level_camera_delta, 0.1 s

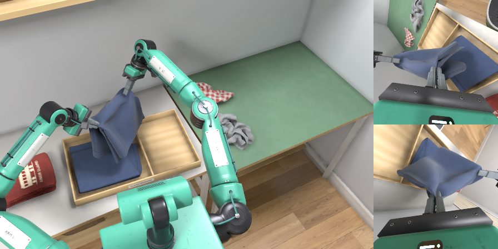R -233 1044 1058, -41 83 -37, -37 -52 -77, 3. L -338 1047 874, 47 77 43, -49 63 -60, 4. Base. Camera 2166, 2 76 64, 100 -3 0

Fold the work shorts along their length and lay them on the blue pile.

R494500498497512503498 L476501510504512501498 B500500500
